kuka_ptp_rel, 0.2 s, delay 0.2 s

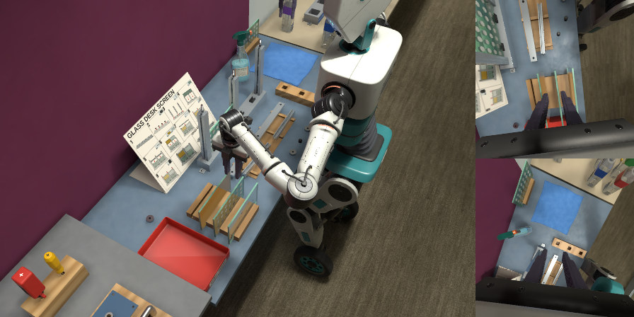R joints 120 53 -94 95 -69 108 -60, 440 -291 1118, 0 0 -100, -97 -25 0, 39. L joints 126 103 -117 125 89 -100 -67, 293 445 937, 1 -1 -100, -100 1 -1, 32. Torso joints 353. Base. Camera -171 1227 2108, 31 -56 -77, -87 -48 -1

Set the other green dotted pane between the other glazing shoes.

R: PTP_REL {A1 0.05, A2 0.02, A3 0.03, A4 0.14, A5 0.04, A6 0.01, A7 0.12}
L: PTP_REL {A1 -4.11, A2 0.43, A3 -0.60, A4 -0.74, A5 -1.74, A6 4.52, A7 -1.16}
